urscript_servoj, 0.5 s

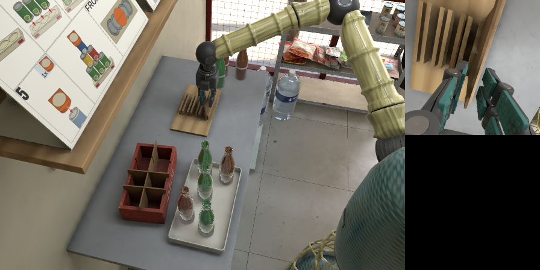R joints 136 46 35 96 -60 -71 117, 766 -376 114, 0 0 -100, -100 -5 0, 25. Torso joints 527. Camera 468 631 1167, 19 -60 -77, -95 -30 0
servoj([2.3733, 0.8013, 0.6121, 1.6835, -1.0518, -1.2397, 2.0470])
rq_move(198)
set_torso([0.527])

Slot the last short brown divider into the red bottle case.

servoj([2.3594, 0.8063, 0.6181, 1.6848, -1.0618, -1.2334, 2.0508])
rq_move(255)
